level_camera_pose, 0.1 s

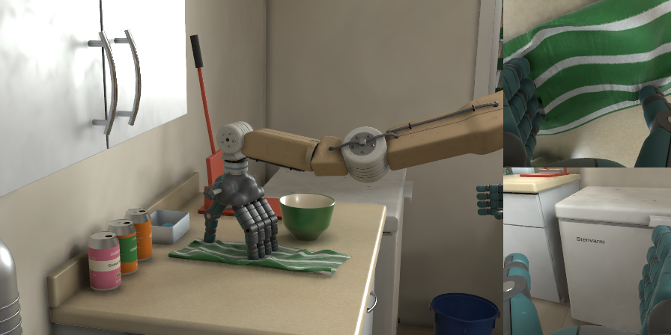R 823 671 2231, -99 13 2, 2 2 100, 156, tips 0 -96 181, 43 93 184, 14 93 184, -14 93 184, -43 93 184. L -39 579 1632, 0 100 0, -81 0 59, 143, tips 0 86 181, 43 -83 184, 14 -83 184, -14 -83 184, -43 -83 184. Camera 1521, 0 23 97, 100 0 0
R706668808401513502502502600156t500500500i500500500m500500500r500500500l500500500 L490645658500600500419500559143t500500500i500500500m500500500r500500500l500500500

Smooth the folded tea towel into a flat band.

Lt500499500
